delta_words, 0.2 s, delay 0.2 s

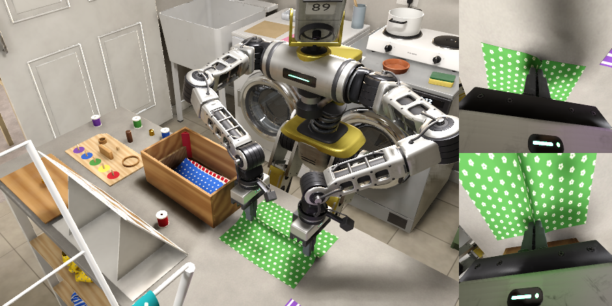R 22 824 815, 0 100 0, -67 0 -74, 2. L 163 823 686, 0 100 0, -68 0 -74, 2. Base. Camera 852, -3 59 80, 100 5 0

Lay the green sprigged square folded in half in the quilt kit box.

R up 41 tipaway 0 open 1 L up 41 tipaway 0 open 1 B500500500
